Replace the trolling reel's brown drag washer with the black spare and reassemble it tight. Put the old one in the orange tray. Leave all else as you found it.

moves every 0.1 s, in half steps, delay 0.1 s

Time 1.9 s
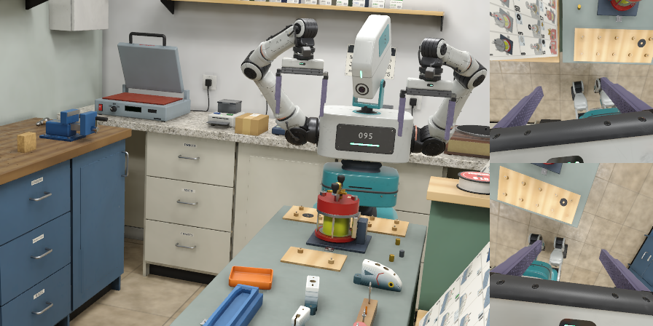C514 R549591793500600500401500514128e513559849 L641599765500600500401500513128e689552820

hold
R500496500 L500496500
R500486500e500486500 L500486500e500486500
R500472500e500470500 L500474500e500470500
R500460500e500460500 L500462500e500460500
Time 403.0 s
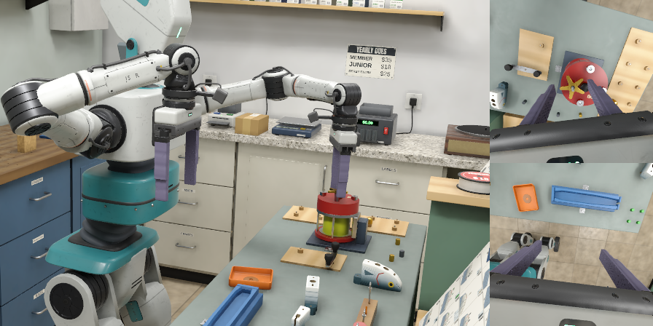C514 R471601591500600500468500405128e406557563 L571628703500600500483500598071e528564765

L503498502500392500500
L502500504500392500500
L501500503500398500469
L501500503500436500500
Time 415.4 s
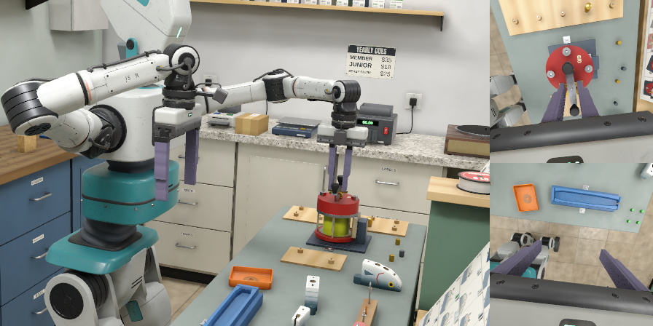C514 R471601591500600500468500405128e406557563 L571627704500600500595500470030e529566766

hold
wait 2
L500486500
L500472500
L500460500
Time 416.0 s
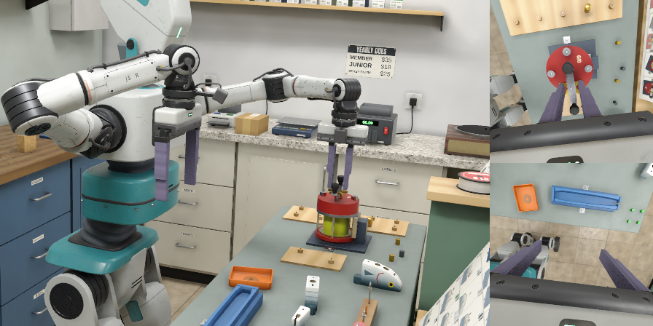C514 R471601591500600500468500405128e406557563 L571624704500600500595500470030e529566766

L502456501500500500497
L508462510500498500500
L516472520500494500500
L531482537500486500500
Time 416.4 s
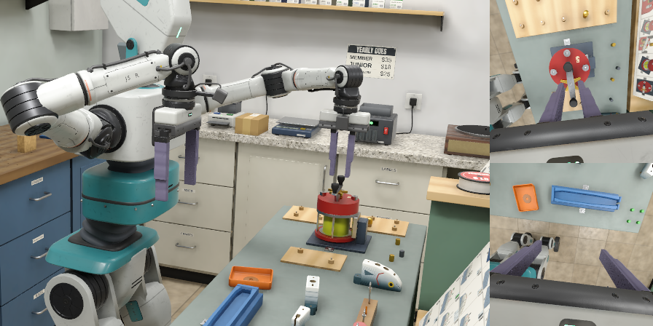C514 R471601591500600500468500405128e406557563 L572616706500600500596500471027e528562765

L546492554500478500500
L559504570500468500500
L567518583501462498500
L571536585503458499500
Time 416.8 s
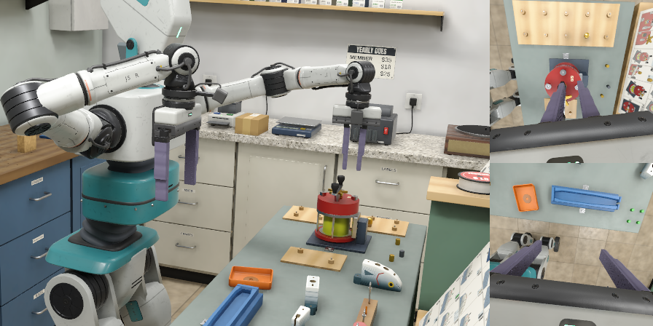C514 R471601591500600500468500405128e406557563 L583615719500600499600500491027e527562767

L567550580500456500500
L561570571501458498500
L553584561501458498500
L541592546501458498500
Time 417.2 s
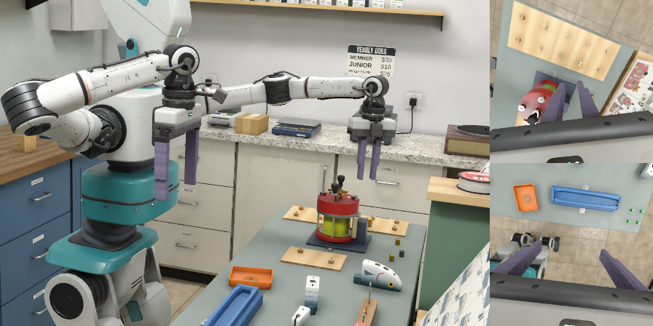C514 R471601591500600500468500405128e406557563 L597628736499600500597501524027e529568767

L529594532501462498500
L517586518502472497500
L509570508501480498500
L505548503499488497500
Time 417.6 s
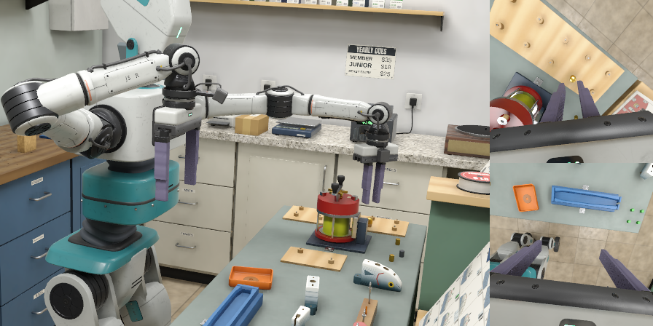C514 R471601591500600500468500405128e406557563 L602647742499600500588500548027e531578765

L503532499499494497500
L500516500
hold
hold
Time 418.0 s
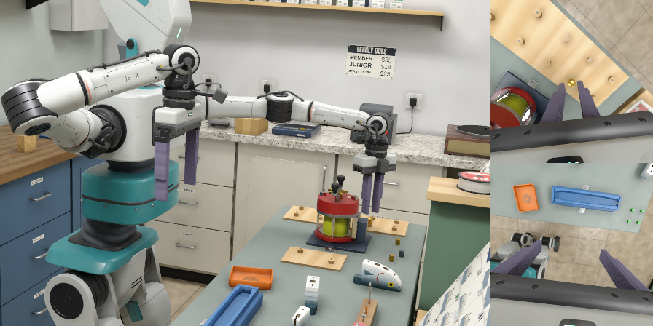C514 R471601591500600500468500405128e406557563 L602653743500600500586500551027e531582765

hold
hold
hold
L501498498
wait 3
L500512500
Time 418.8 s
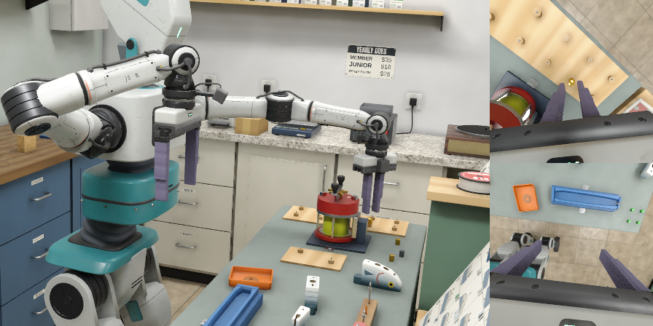C514 R471601591500600500468500405128e406557563 L603653742500600500586500551027e531581765

L499522502
L502526501
L502526501
L500524500
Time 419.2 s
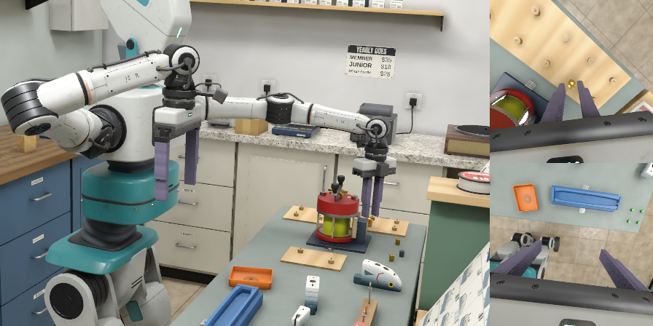C514 R471601591500600500468500405128e406557563 L603657743500600500586500551027e531583764

L500518500
L500510500
hold
hold
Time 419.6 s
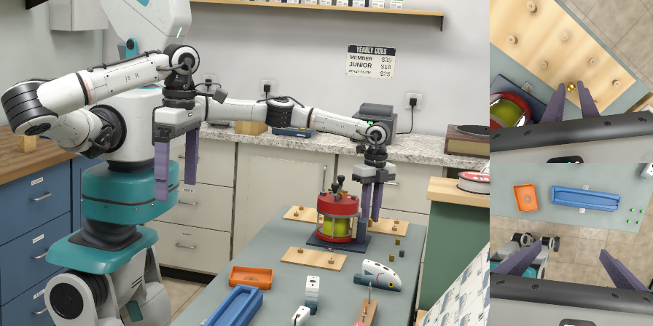C514 R471601591500600500468500405128e406557563 L603661743500600500586500551027e531585764

L500500500500500500481
hold
hold
hold
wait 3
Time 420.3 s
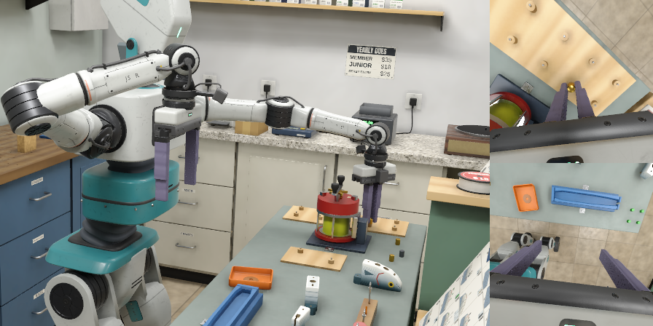C514 R471601591500600500468500405128e406557563 L603661743500600500586500551017e531585764

hold
L500488500
L498472499500498500500
L498454499500488500500
L498442499499470502500
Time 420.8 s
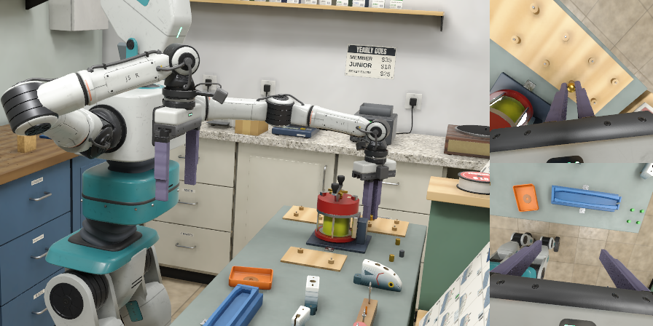C514 R471601591500600500468500405128e406557563 L603657742501600500585500553017e531584765

L494430494499444502500
L490420486502420501500e493454503
L483414479502404501500e492450504
L475412469500396500500e493452507
